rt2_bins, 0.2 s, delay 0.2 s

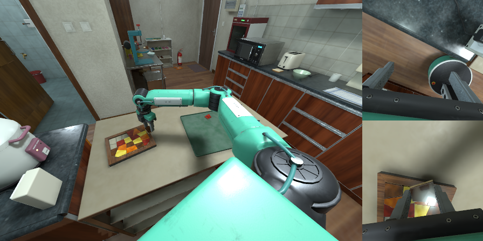R 645 -210 906, 0 0 -100, -97 -26 0, 47. L 498 464 1057, 0 0 -100, 0 -100 0, 110. Base. Head -38 42. Camera 121 -50 1428, 59 -45 -67, -61 -79 0

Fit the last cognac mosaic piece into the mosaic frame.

0 149 161 124 128 130 107 169 128 128 128 128 128 128 0 128 128 128 128 128
